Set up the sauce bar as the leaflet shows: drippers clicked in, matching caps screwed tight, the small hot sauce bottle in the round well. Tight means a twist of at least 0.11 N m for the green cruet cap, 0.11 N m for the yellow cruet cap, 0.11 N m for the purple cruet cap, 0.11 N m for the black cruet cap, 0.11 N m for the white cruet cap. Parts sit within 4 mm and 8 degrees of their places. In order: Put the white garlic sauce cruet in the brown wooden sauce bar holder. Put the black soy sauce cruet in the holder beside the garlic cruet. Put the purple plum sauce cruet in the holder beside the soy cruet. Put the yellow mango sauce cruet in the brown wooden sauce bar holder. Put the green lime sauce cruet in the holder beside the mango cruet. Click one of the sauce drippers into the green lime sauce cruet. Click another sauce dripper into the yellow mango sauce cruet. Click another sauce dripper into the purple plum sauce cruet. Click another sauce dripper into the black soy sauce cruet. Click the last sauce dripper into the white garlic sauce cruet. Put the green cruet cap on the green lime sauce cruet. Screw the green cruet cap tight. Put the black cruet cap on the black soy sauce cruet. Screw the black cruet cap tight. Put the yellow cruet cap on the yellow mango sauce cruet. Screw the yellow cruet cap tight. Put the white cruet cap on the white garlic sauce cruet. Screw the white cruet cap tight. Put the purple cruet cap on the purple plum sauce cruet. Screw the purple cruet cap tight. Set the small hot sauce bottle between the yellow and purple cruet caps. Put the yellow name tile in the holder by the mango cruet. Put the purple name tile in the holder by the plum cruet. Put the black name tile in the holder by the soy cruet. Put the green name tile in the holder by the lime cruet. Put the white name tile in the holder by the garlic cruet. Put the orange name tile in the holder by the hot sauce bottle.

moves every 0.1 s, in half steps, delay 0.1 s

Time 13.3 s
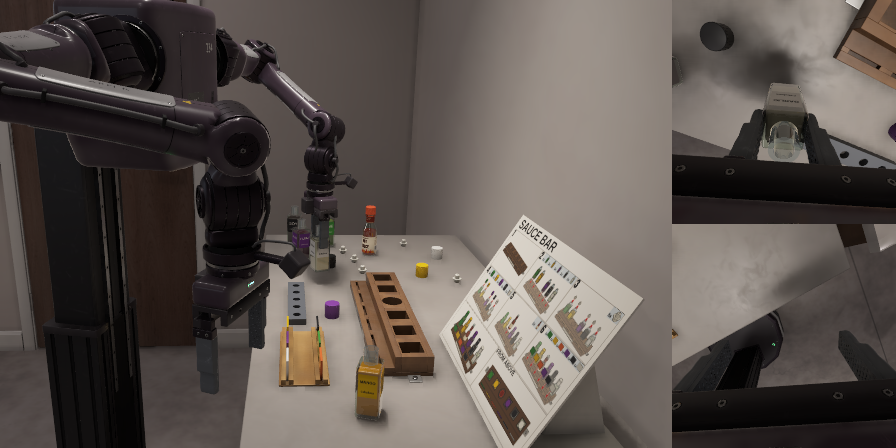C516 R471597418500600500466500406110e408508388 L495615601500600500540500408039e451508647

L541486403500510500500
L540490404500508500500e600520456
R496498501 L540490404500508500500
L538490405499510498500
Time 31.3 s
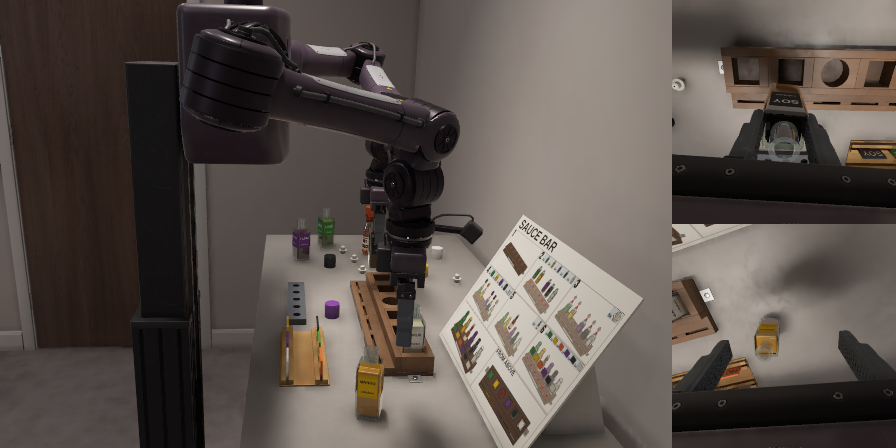C516 R528598451500600500489500401110e473508409 L528603568500600500502500400039e522507633

L521504399500496500500e549488392
L521502399500496500500e535500398
L517504397499496498500e525514401
L513506399e516516399
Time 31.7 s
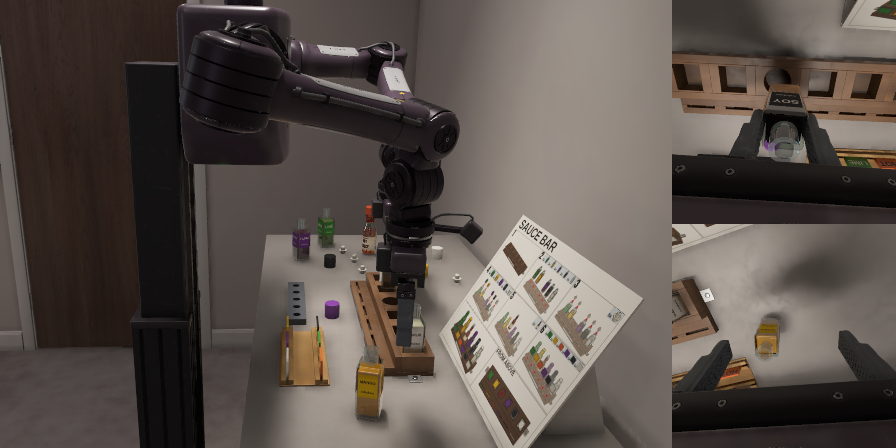C516 R528598451500600500489500401110e472508409 L533605547500600501504501400039e529506615

Re506500501 L513504405499498498500e509512403
L510502411497496500500
L508504428
L504506446
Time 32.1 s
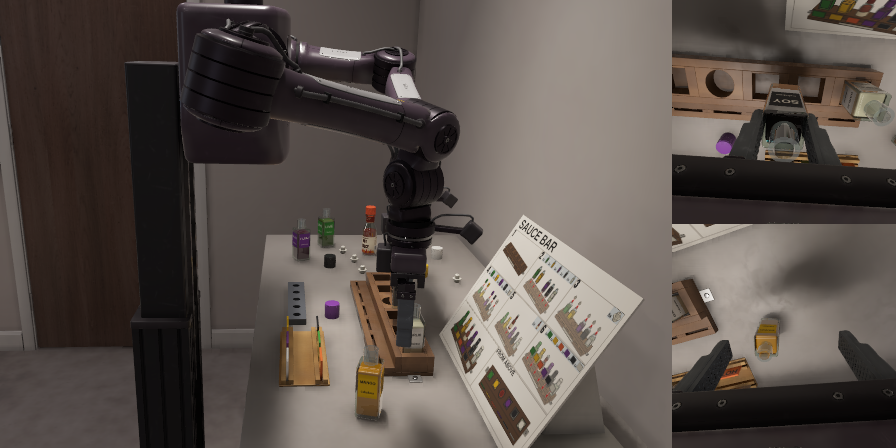C516 R528598451500600500489500401110e473508409 L537606523500600500507500400039e531510590

L500514470
L499520488
L499512498
hold
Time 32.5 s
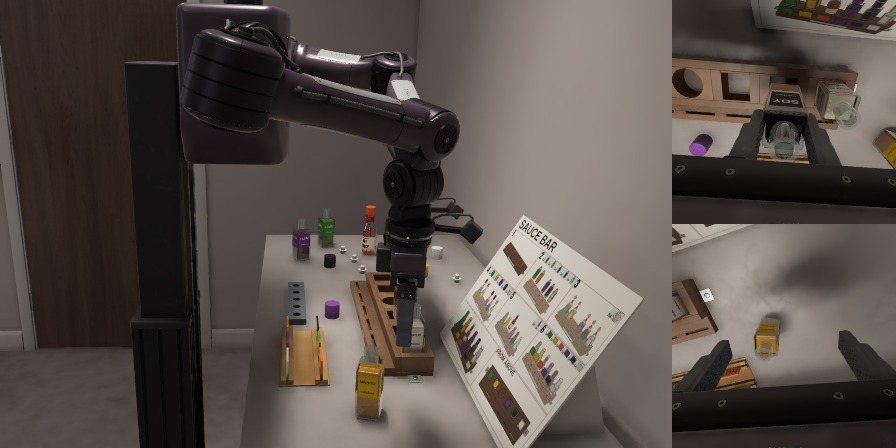C516 R528598451500600500489500401110e473508409 L537610517500600500507500400039e531512585

hold
L497498502500498500500
hold
hold
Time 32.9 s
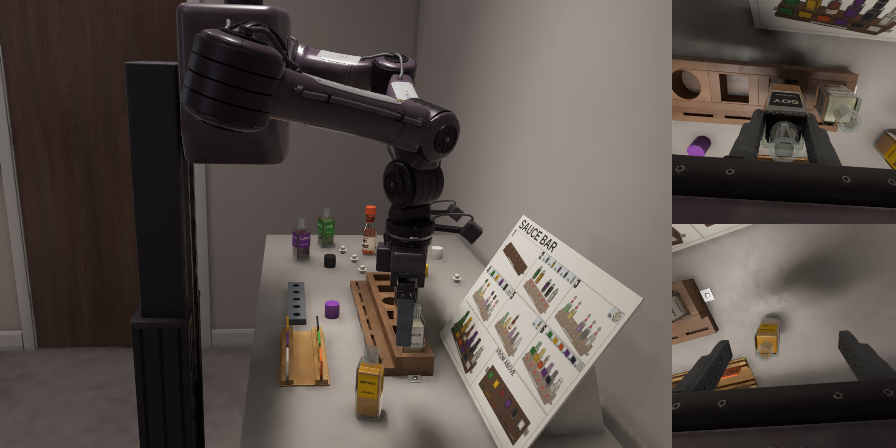C516 R528598452500600500489500401110e473508409 L537610517500600500508500400039e531513585

hold
hold
L498496504
L496496505
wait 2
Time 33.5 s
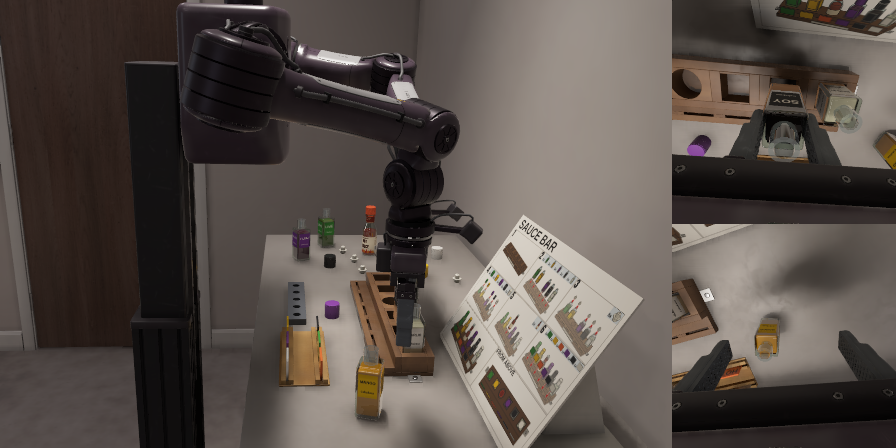C516 R528598452500600500489500401110e473508409 L537610518500600500508500400039e531513586

hold
L500510503
L500522503
L497524502
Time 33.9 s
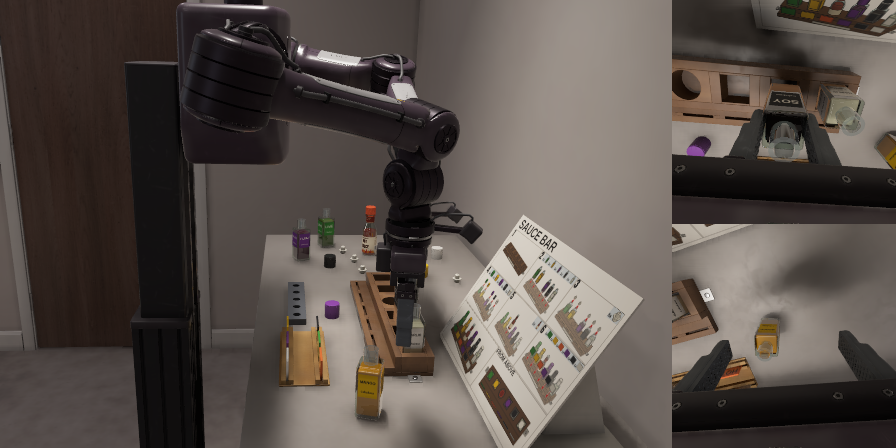C516 R528598452500600500489500401110e473508409 L537612518500600500508500400039e531513586

L498520501502500499500
L498528501
L497536502
L498532504
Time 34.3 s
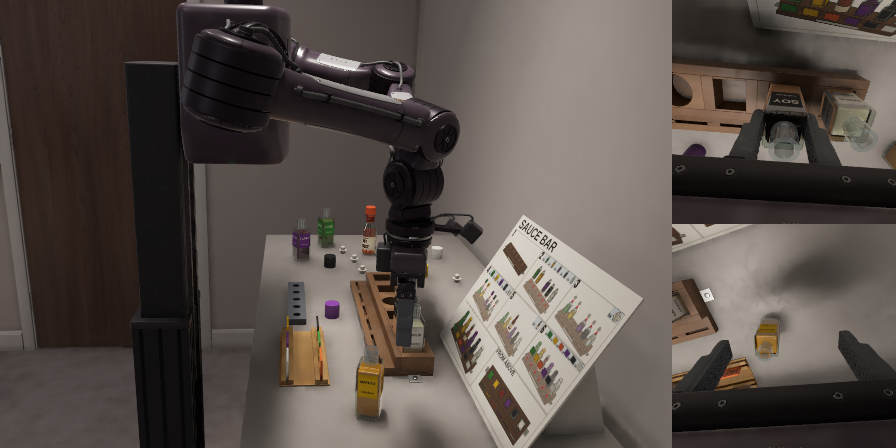C516 R528598451500600500489500401110e473508409 L537620518500600501508501400039e530518583

L497522502
L497510502
hold
hold
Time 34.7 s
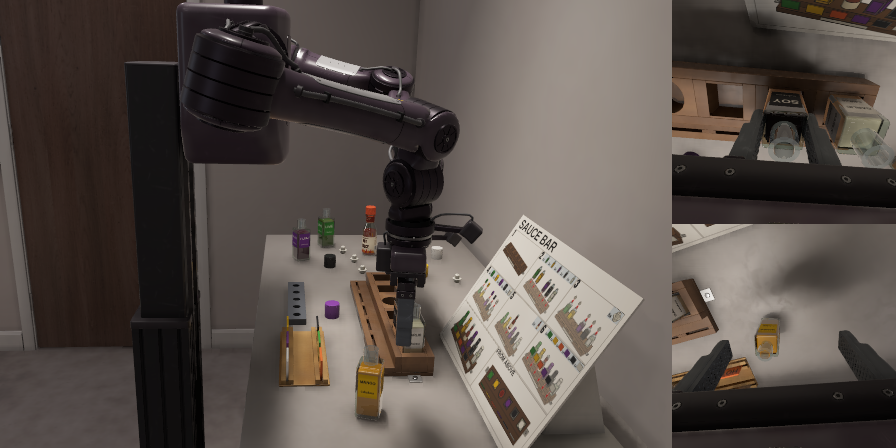C516 R528597452500600500489500401110e473508409 L537623518500600501508501400039e529520583

L498502501500500500511
hold
hold
hold
hold
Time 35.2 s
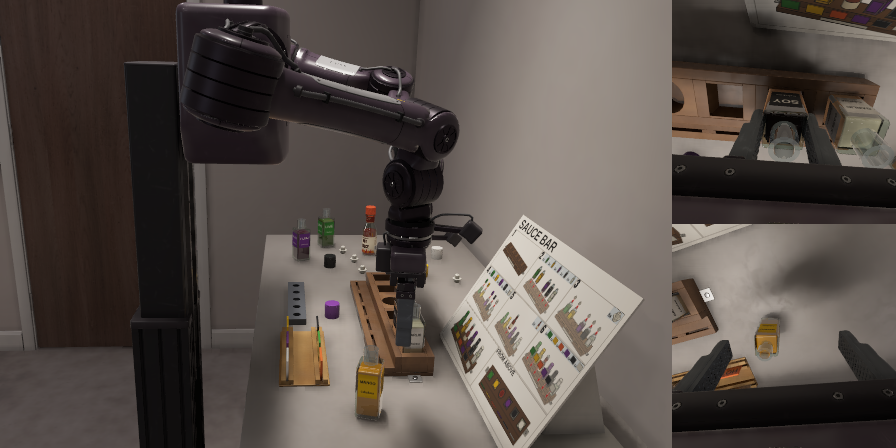C516 R528598452500600500489500401110e473508409 L537623518500600501508501400049e529520583

hold
hold
hold
L497466502
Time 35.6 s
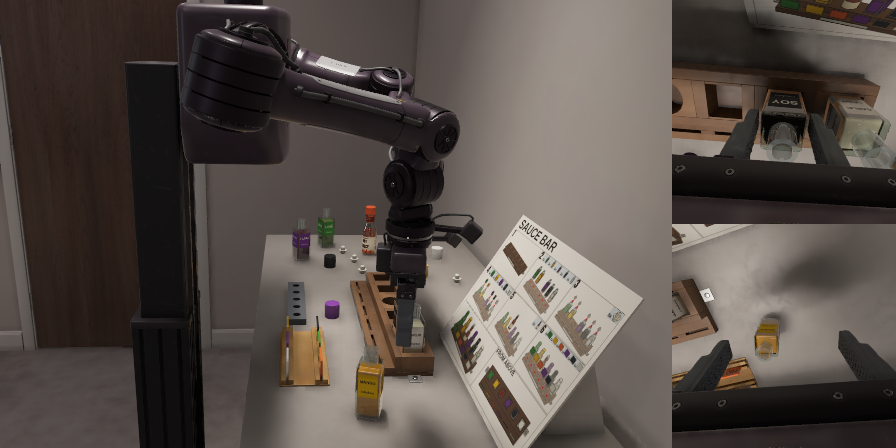C516 R528598452500600500489500401110e473508409 L537623518500600501508501400050e529520583

L496432505
L495412516
L494408532498498501518e512442539
Re503504500 L492426562498494501500e508426557
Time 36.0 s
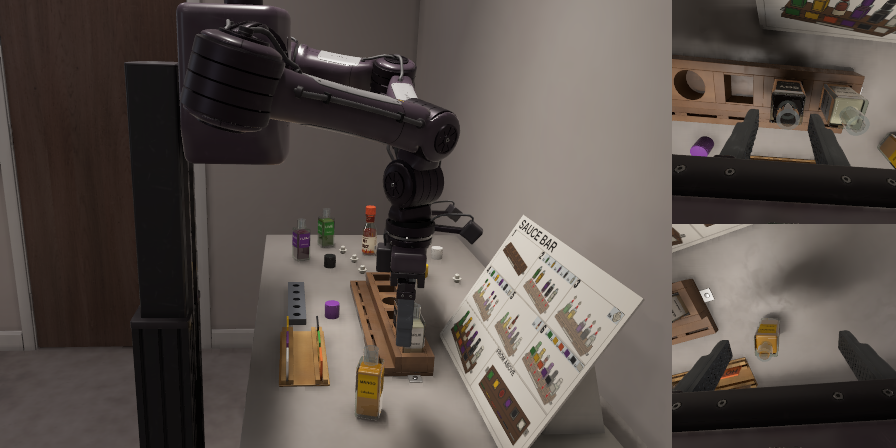C516 R528598451500600500489500401110e473508409 L537608520500600500508500400050e531513587

L487448588500492500500e501422570
L482470602501492502500e495444582
L479486607501492502500e489474594
L479494607500492500500e482488595
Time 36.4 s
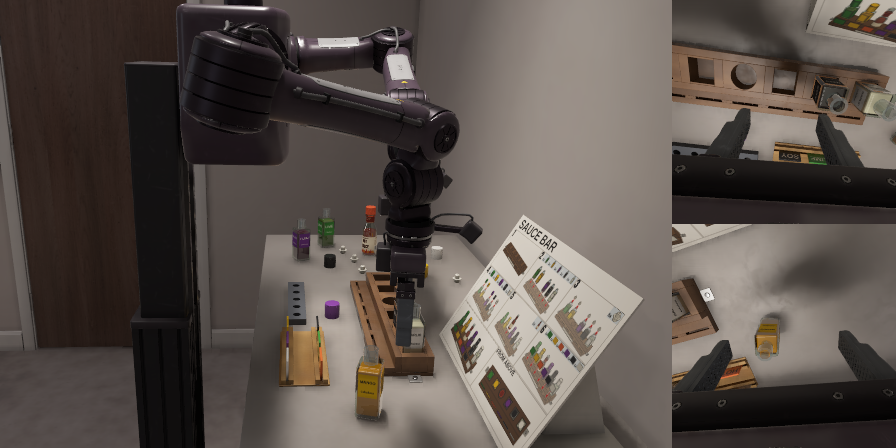C516 R528597452500600500489500401110e473508409 L534598542500600500515500401068e530497609

L476500607500492500500e473492593
L471502603501492502500
L468502603501490502500e459508597
L465502602500490500500
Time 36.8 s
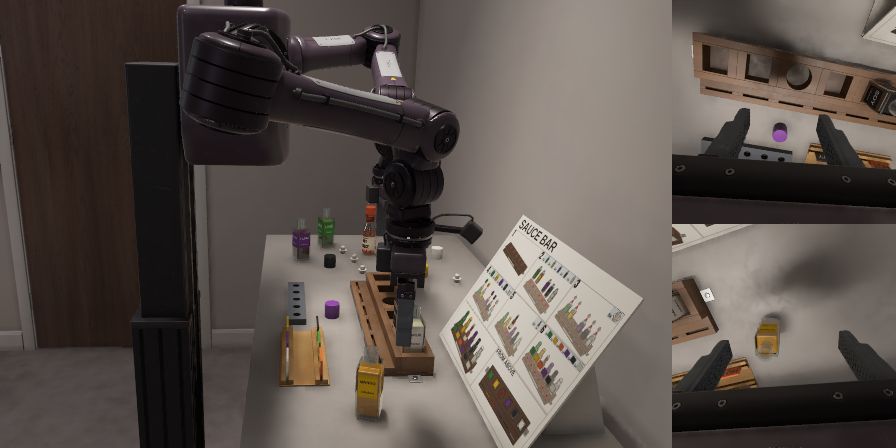C516 R528598452500600500489500401110e472509409 L529598562500600500520500402068e525496625

L462506605500492500500
L461504603502492499500
L458504600502490499500
L454504598501490502500
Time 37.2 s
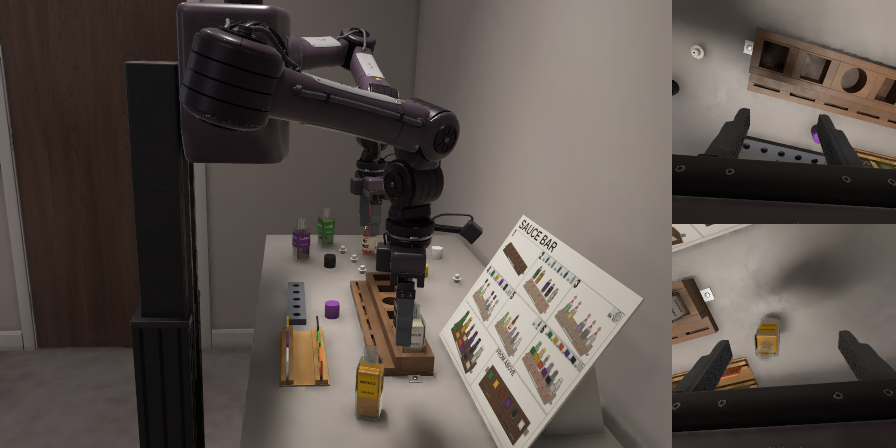C516 R528598452500600500489500401110e473508409 L521599584501600500527500404068e511498647

L451504598501492502500
L450502596500492500500
L446504594500490500500
L442504592500490500500
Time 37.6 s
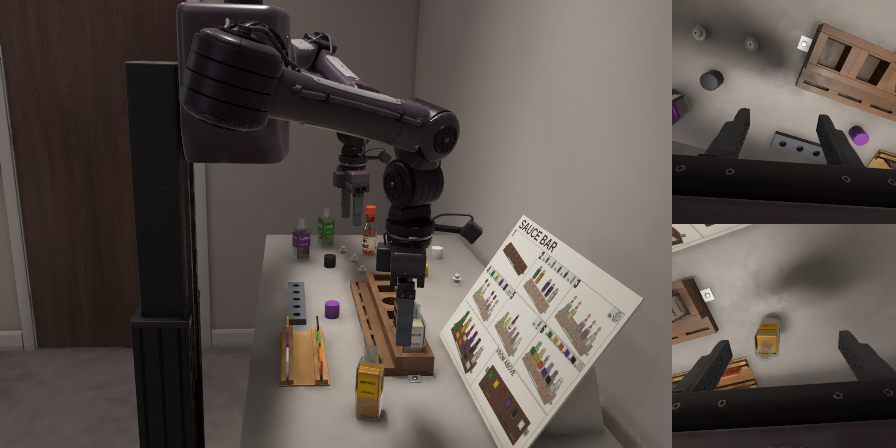C516 R528598452500600500489500401110e473508409 L511600605500600500534500406068e485500665

L441504591500492500500
L437504589500492500500e334532501
L436504587503490500500e348514483
L431504588503490500500e359492467
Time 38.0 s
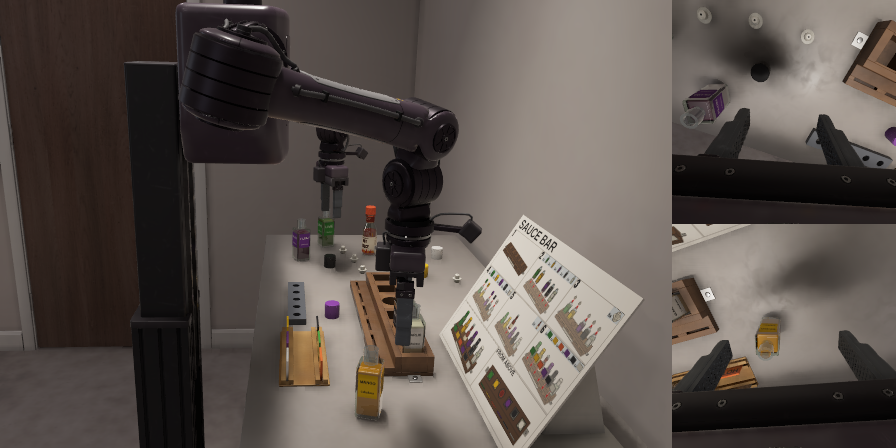C516 R528597452500600500489500401110e473508409 L497601625500600499540499408068e448508670

L435502583500492500500e380476458
L434504578501492502500e401476453
L439506569503492500500
L457514546502494499500
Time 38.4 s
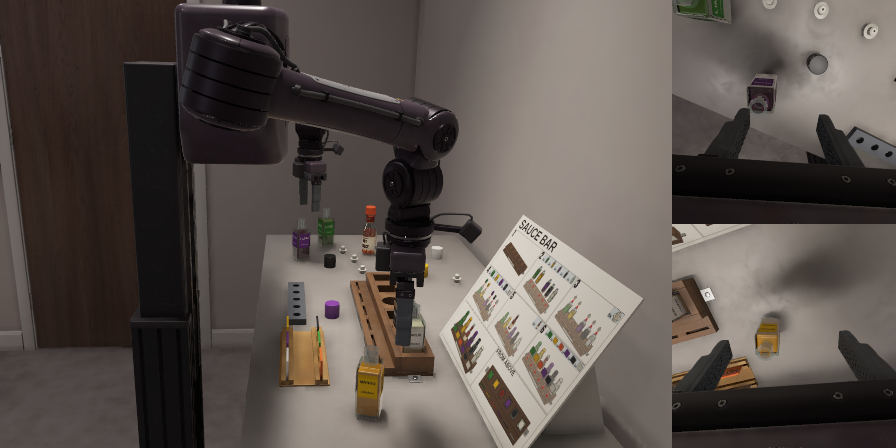C516 R528597452500600500489500401110e473508409 L483602643500600500546500411068e420504661

L475520524
L492514509
hold
L497500500
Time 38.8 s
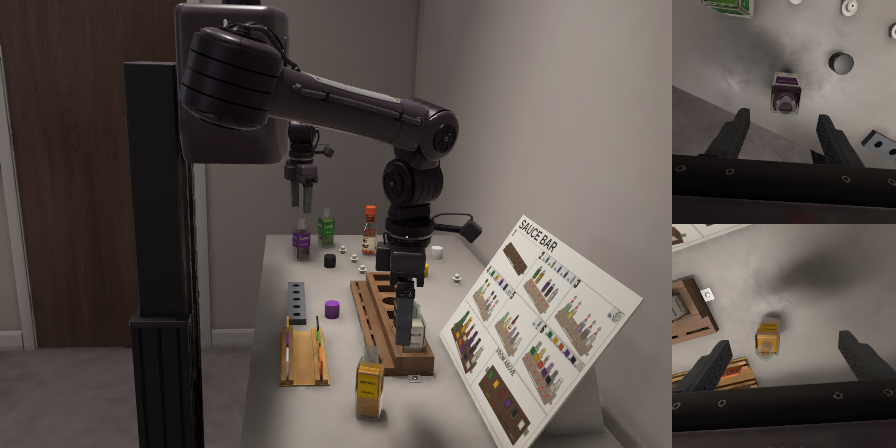C516 R528597452500600500489500401110e473508409 L479605648500600500547500412068e413503657

hold
L497502500
L499518498
L499538498
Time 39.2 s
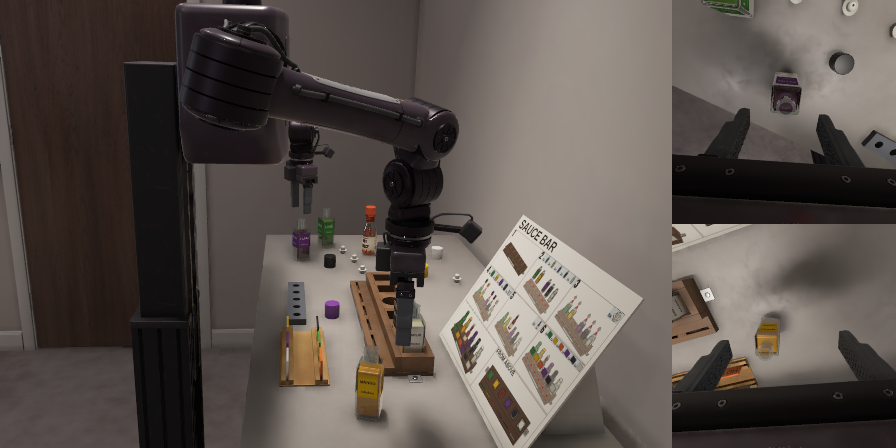C516 R528597452500600500489500401110e473508409 L479606648500600500547500412068e413503657

L499548498e521510514
L500552500e523514517
L498550501
L497546500
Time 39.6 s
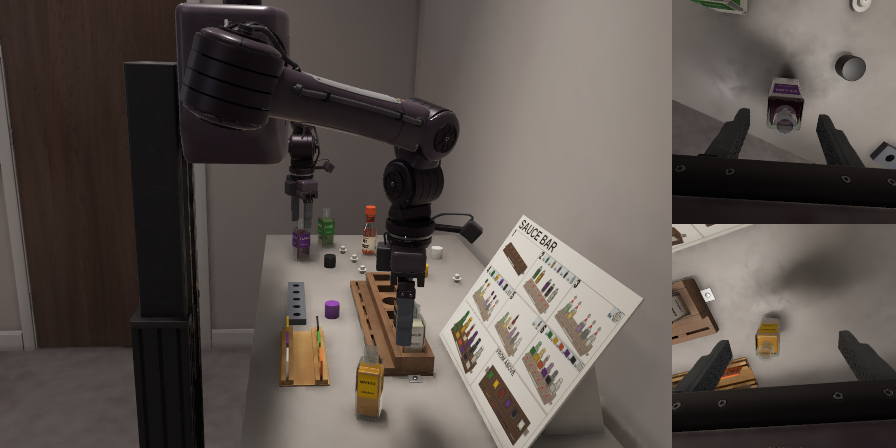C516 R528597452500600500489500401110e473508409 L479619648500600500547500412068e420505661

L497536500e536494518
L499526498e533492517
L499514498
hold
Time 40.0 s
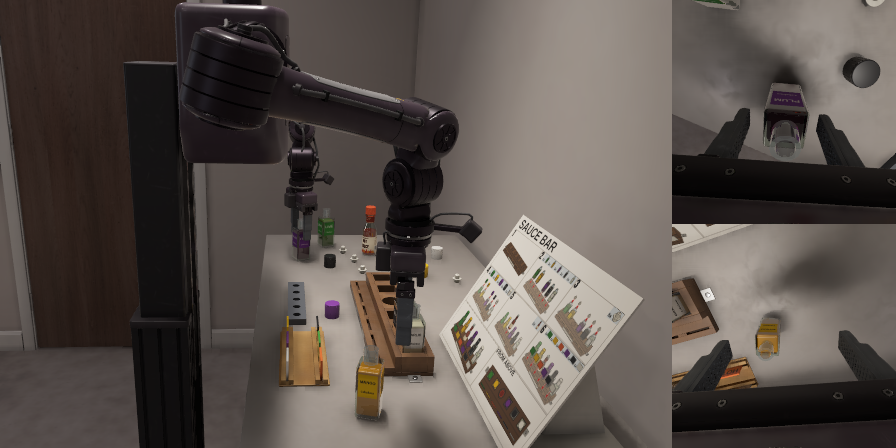C516 R528597452500600500489500401110e473508409 L479625648500600500547500412068e426504664

hold
L496498498500500500460
L497498500500500500460
L500498500500500500460
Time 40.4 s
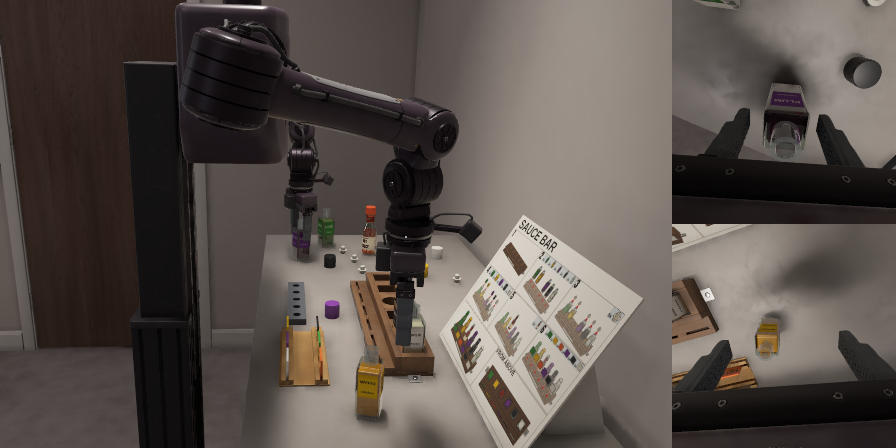C516 R528597452500600500489500401110e473508409 L479625648500600500547500412062e426504664

L500500500500500500460
L499500498500502500460
L497500500500500500490
L497500500500500500490
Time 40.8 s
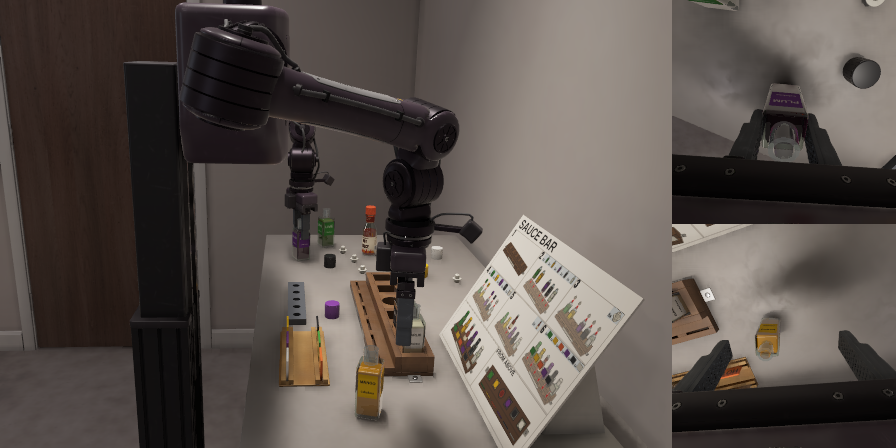C516 R528597452500600500489500401110e473508409 L479625648500600500547500412039e426504664

L497500500500500500490
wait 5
R486492511500504500460 L503472490500502500500
R470490523500508500460 L509444476
R454512532500512500460 L522440450500504500500
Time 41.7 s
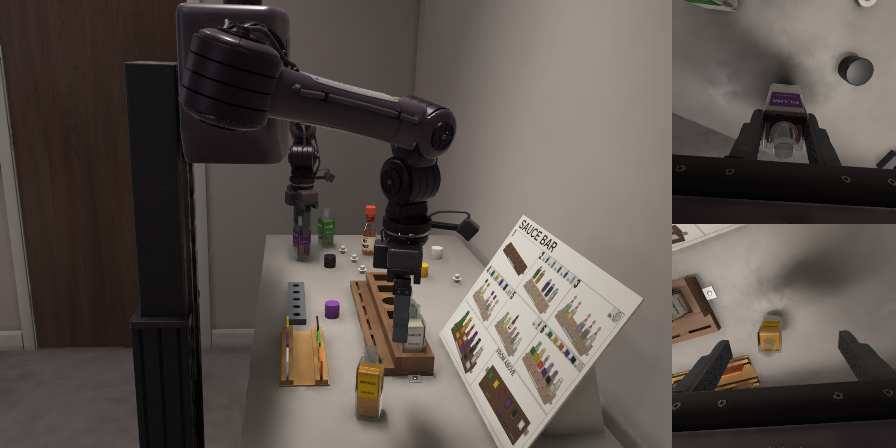C516 R527596454500600500487500401110e473508409 L480621646500600500547500411039e425503664

R446536539500514500500 L536452425500508500500e538514516
R462542529500510500500e514492499 L546468409500510500500
R479536516500504500472e516492501 L551482405500510500500
R492520506e507498500 L550490404500510500500
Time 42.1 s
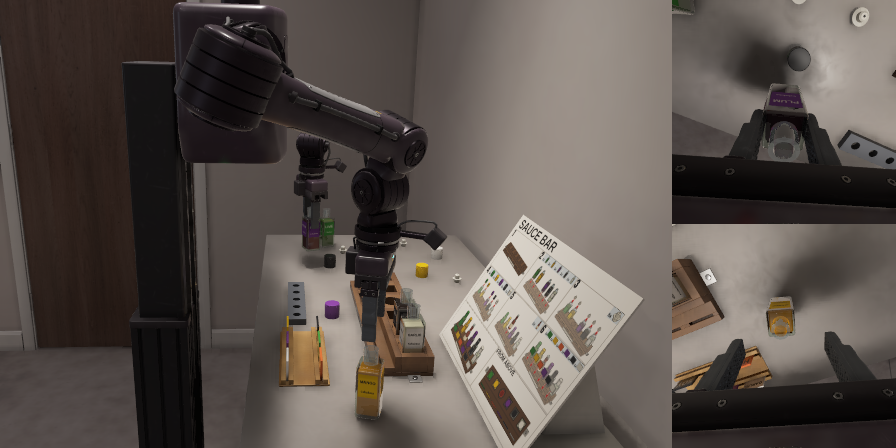C516 R517603460500600500479500402075e473508409 L488612630500600501541500409039e433505667

L547492404500510500500
L544492403497510500500
L543494404497510500500
L544494403500510500500
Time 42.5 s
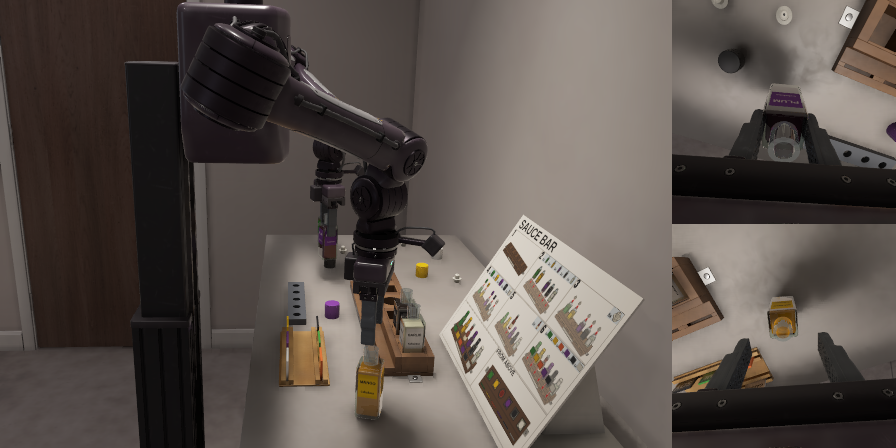C516 R517605461500600500479500402068e474508409 L499611609500600500534500406039e466509670

R497500500 L546492402500510500500e657508435
L549492402499510498500
L548492405499510498500
L544494403500510500500
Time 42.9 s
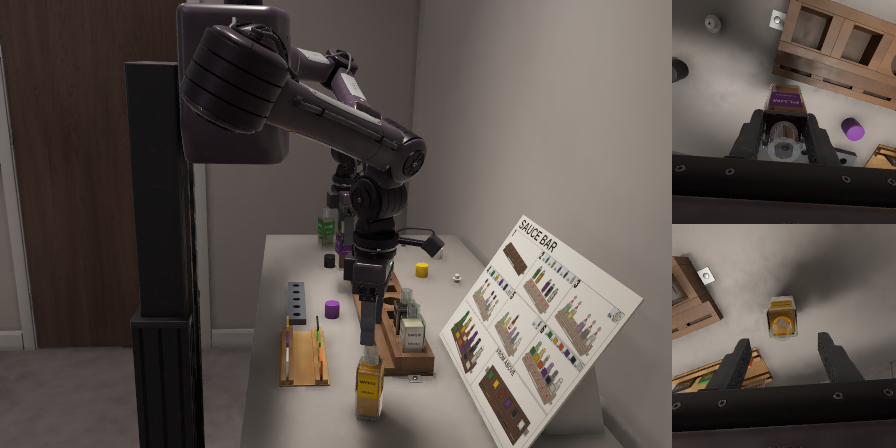C516 R517605461500600500479500402068e473508409 L510609587500600500527500404039e499511657

L544492403500510500500
L545492405499510498500e575488404
L547492406499510498500e565480400
L547492406499510498500e551486405
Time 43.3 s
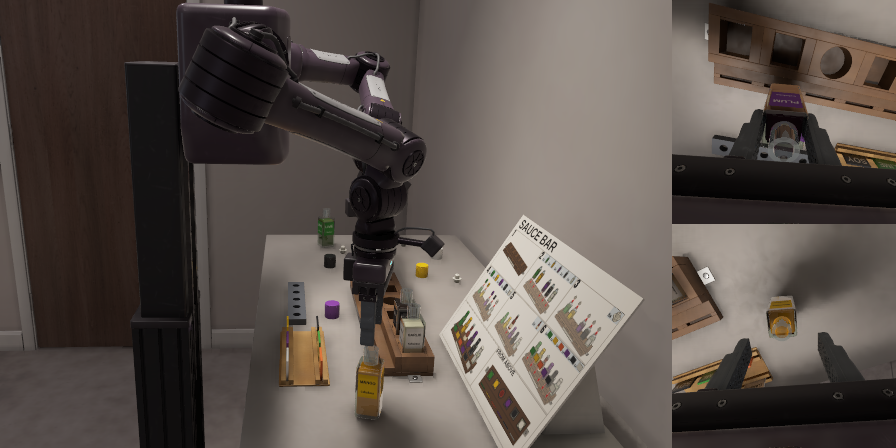C516 R517605461500600500479500402068e473508409 L521608566500600500519500402039e520512636

L545492408499510498500e539494410
L543494414499510498500
L539494420499510498500
L531496436500508500500
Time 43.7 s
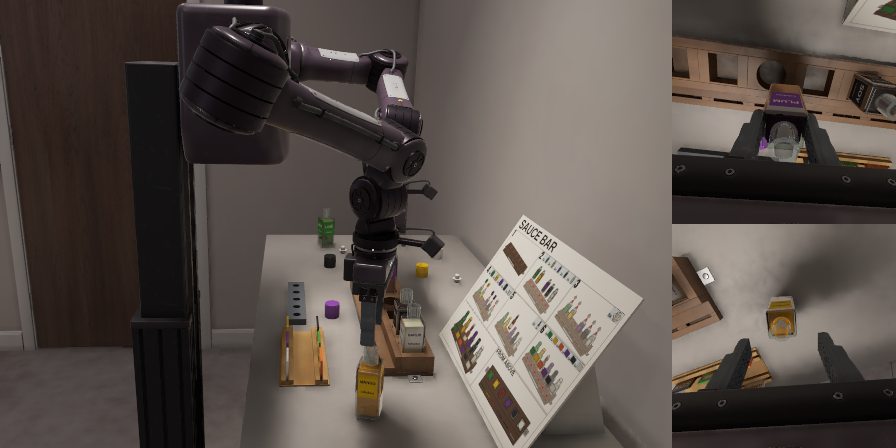C516 R517605461500600500479500402068e473508409 L532607543500600500511500401039e530511611

L522500453498504501500
L512510473497502500500
L504518489499502498500
L502512499
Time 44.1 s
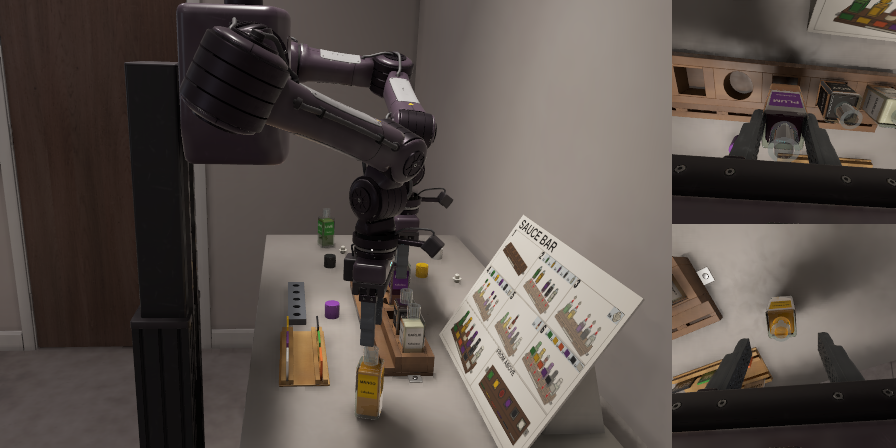C516 R517605461500600500479500402068e473508409 L536609536500600500508500400039e531512604

hold
hold
hold
R498518501500502500500 L497508502
R498540504 L497520502
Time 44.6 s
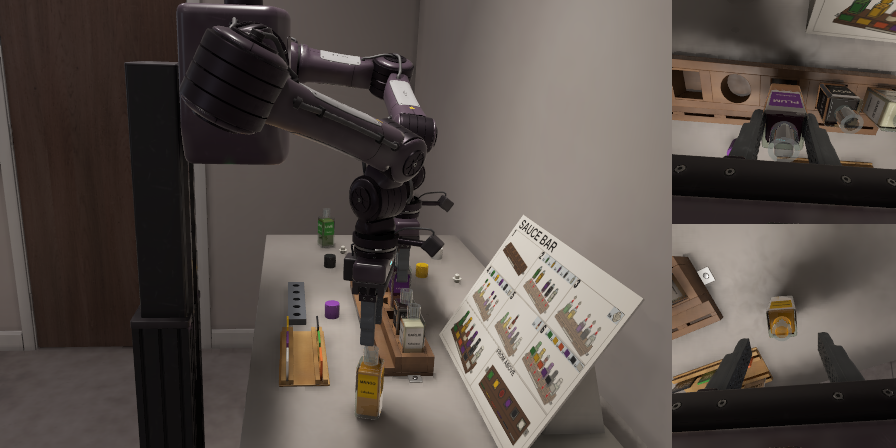C516 R517606461500600500478500402068e474508409 L536610536500600500508500400039e531513603

R498550504 L497524502
R498550504 L500522503
R498550501e529506508 L500528503
R497546502e525512506 L497534502
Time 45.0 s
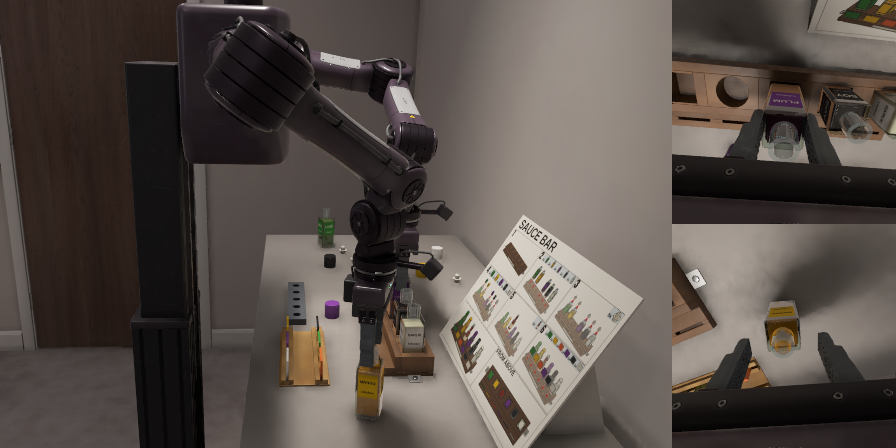C516 R517616461500600500478500402068e481507410 L536615536500600500508500400039e531516603

R497536502e520514507 L496532501
R498524501e516508505 L496522501
R497512502 L497510502
hold
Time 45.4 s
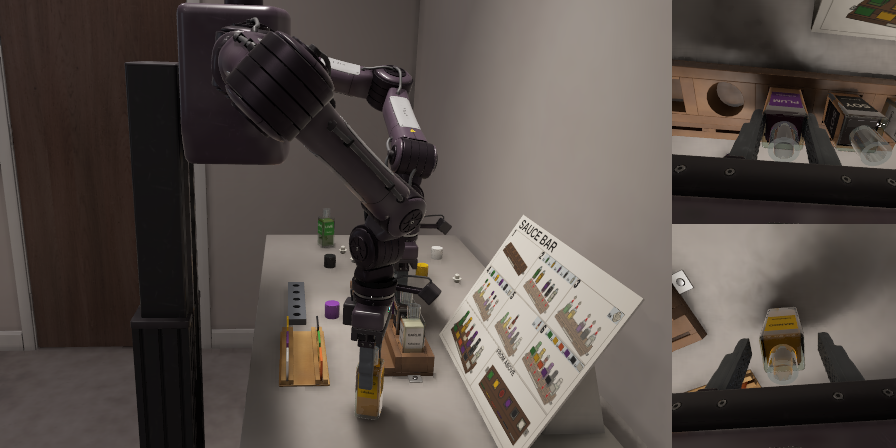C516 R517625461500600500478500402068e486509411 L536623536500600500508500400039e530519601

hold
hold
hold
hold
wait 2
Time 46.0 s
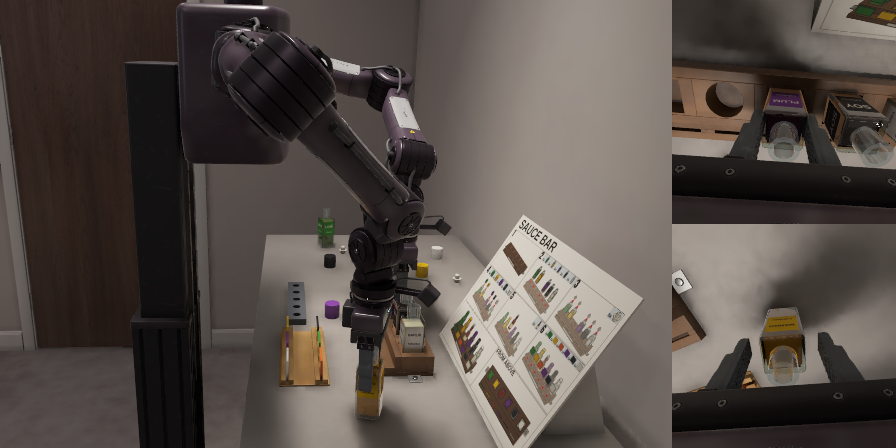C516 R517625461500600500478500402068e486509411 L536623536500600500508500400039e530519601

R498498504
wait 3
R498498501500500500460 L498502501500500500511
R498498501500500500460
R498498501500500500460
hold
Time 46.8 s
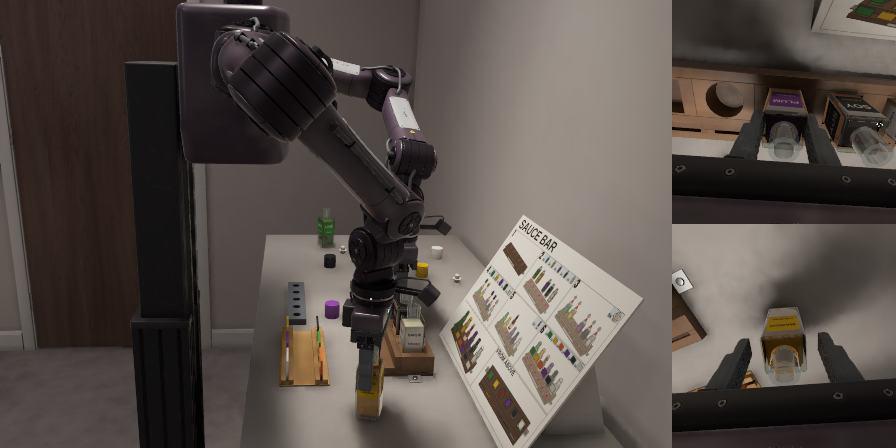C516 R517625462500600500478500402066e486509411 L536623536500600500508500400039e530520601

R498498501499500498460 L498502501500500500500
R498498501499500498460
R497498502500500500490
R497498502500500500490
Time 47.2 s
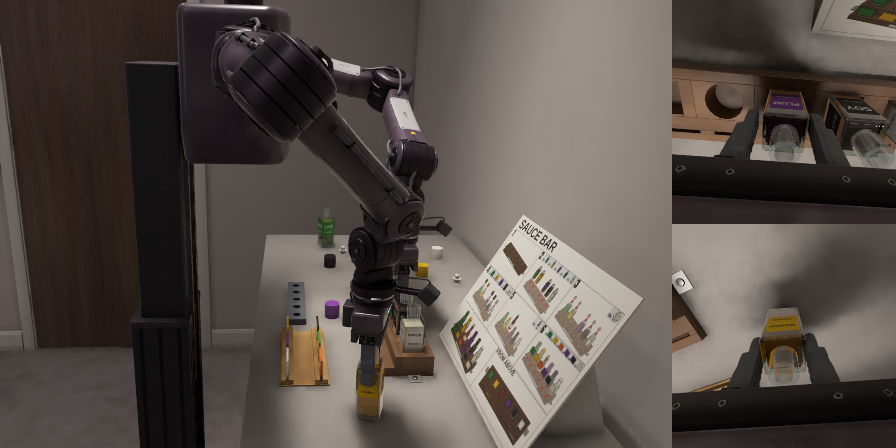C516 R517625461500600500478500402040e486509411 L536623536500600500508500400050e530520601

R497498502500500500490 L497498502
hold
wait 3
L498466501
R497494502 L498430504
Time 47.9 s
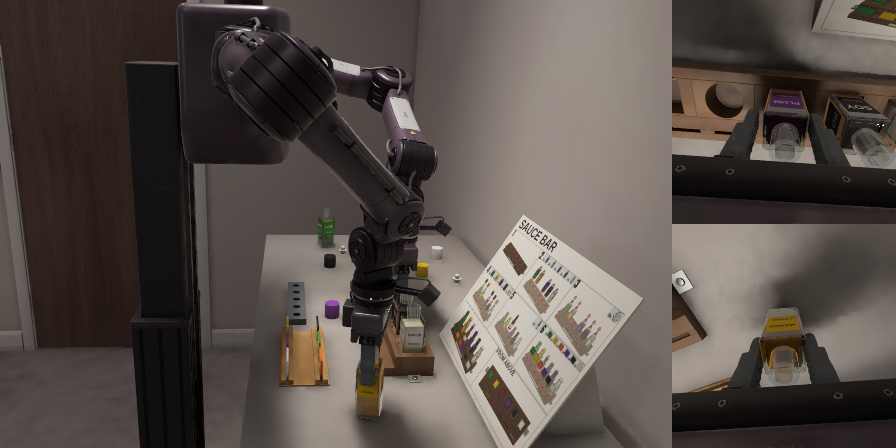C516 R517625462500600500478500402040e486509411 L536622536500600500508500400050e530520601

R494474515 L495410516
R490454533500498500500 L488408534500498500518e501440537
R485458567499496498500e535508513 L480426563500494500500e493424556
R479474594499494498500e576520527 L474450588500492500500e488434573
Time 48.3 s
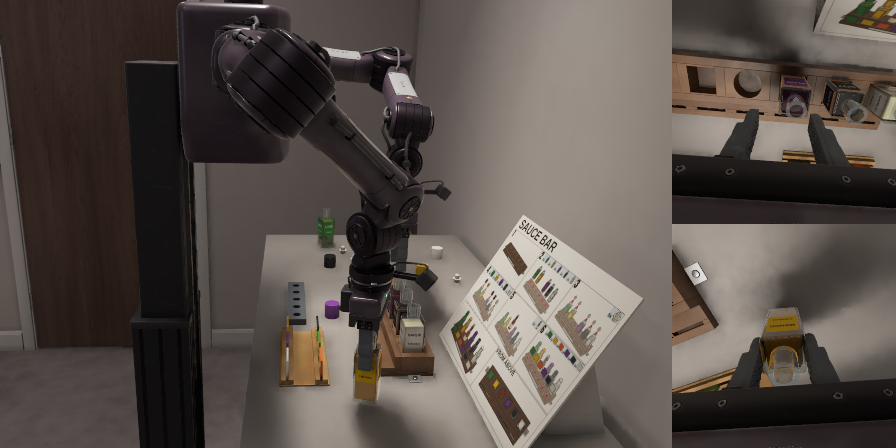C516 R516618469501600500479500402040e488509412 L534602543501600500510500400050e530505611

R479484607500492500500e602522545 L471472603501492502500e474462591
R487486608500492500500e616520562 L470486606501492502500e465480595
R489488607501492502500e615522581 L469498607500492500500e456492597
R491486607501492502500 L467502606500492500500e443496599
